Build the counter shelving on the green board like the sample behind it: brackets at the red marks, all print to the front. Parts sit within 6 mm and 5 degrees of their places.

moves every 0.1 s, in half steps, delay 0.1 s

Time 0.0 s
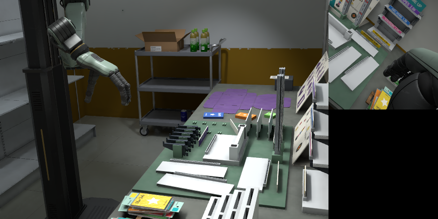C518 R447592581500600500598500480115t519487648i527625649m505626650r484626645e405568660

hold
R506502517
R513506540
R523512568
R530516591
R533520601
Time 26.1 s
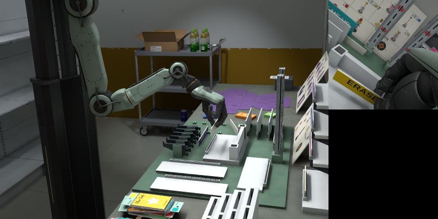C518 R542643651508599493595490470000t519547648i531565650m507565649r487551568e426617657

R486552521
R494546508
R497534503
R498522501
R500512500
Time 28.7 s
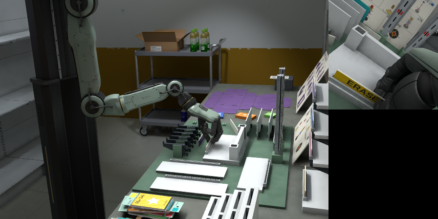C518 R540660653509600498594491467002t519545648i531566650m508567649r487551568e420618657

Rt500495500i500506500m500505500r500499503
Rr500499506
Rr500498508
R500496500r500499507
R500478500r500499505
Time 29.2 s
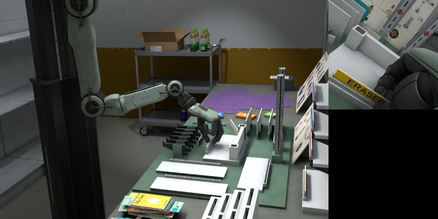C518 R540660653509600498594491467012t519541648i531572650m508572649r487549575e420618657

R500454500r500500503
R504434501t500499500r500500502
R513424502500500500500
R532426506499498496500
R550438511497498492500
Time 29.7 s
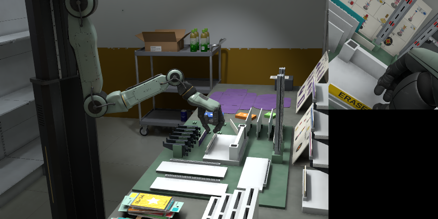C518 R542644654510599498594490467013t519540648i531572650m508572649r487548579e427617657

R570466513495498491500
R585492516494496489500
R590514518496496487500
R590528517497498484500
R589534515495498485500
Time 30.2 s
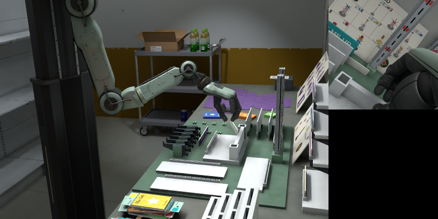C518 R567641658521598494593478471014t519540648i531572650m508572649r487548580e443615659

R590536517495496485500
R590536518495496485500
R588536517496496487500
R583534515499498490500
R576530513500500494500
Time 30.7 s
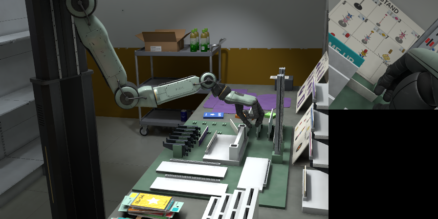C518 R592650662531595491591467474014t519540648i531572650m508572649r487548580e460609661

R565526512
R556522511
R545518508
R534514506
R520514504
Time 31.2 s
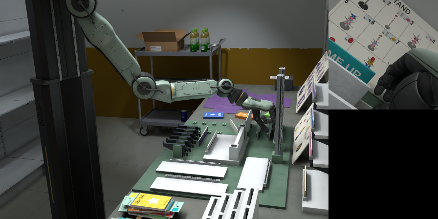C518 R606656664532594490591466474014t519540648i531572650m508572649r487548580e475600663

R509512501
R500508500
hold
hold
R500500500
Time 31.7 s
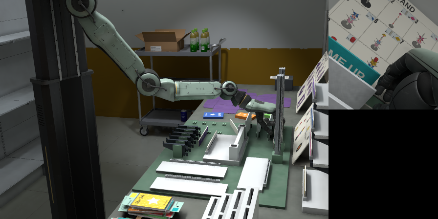C518 R608658665532594491591466474014t519540648i531572650m508572649r487548580e476599663

R500504500
R500516500
R500526500500498500500
R500530500
R500528500
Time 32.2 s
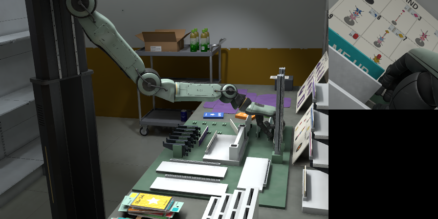C518 R608663665532594491591466475014t519540648i531572650m508572649r487548580e478598663

R500520500
R500512500i500499500m501499500
R500506500t500504500i500496500m501496500
R500504500
Ri500496500m500495500
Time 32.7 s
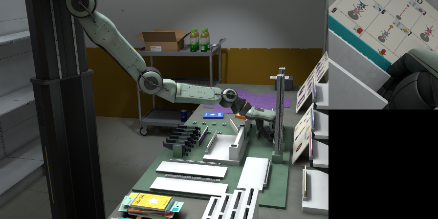C518 R608666665533594491591466475007t519543648i531569650m509569650r487548580e479597664

Rt500503500i500496500m500495500
Rt500503500i500496500m500495500
Rt500503500i500495500m500496500
Rt501500500i499500500m499500500
Rt501505498i499499499m499498498r500500499
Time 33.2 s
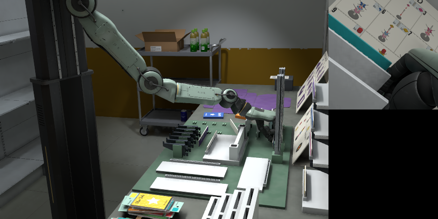C518 R608666665533594491591466475001t519544649i531565650m508564650r487548580e479597664

R498498501t501511496i499497498m499496497r500500496
R496480499t501513495i499494497m500494497
R492462501t501512496r500500496
R490450501r500500497
R490446501r500500497
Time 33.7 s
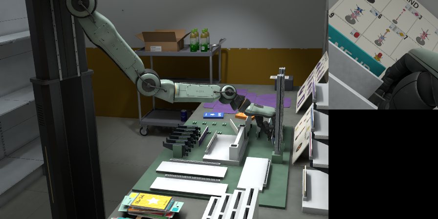C518 R607659665533594491591466475000t520547647i530564649m509564649r487548574e475600663

R496458499r500501497
R501474497r500501497
R501484497
R498486501r500501497
R492490503
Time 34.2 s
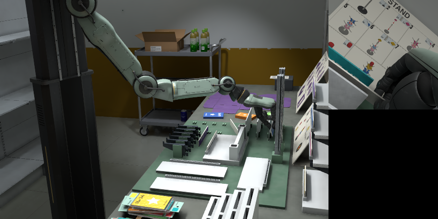C518 R606651665533594491591466475000t520547647i530564649m509564649r487550569e473601663

R490490501
Rr500502498
hold
hold
hold
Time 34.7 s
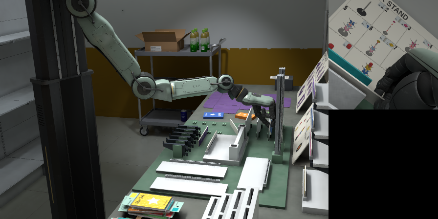C518 R605650665533594491591466475000t520547647i530564649m509564649r487552567e472602663

R500498500
R500488500e500490500
R500472500e498474501
R500460500e498462501
R498458501e498460501
R498462501e498460501
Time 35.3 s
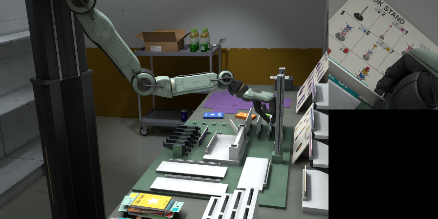C518 R605643665533594491591466475000t520547647i530564649m509564649r487552567e472595663

R500474500e500468500
Re500486500
hold
hold
hold
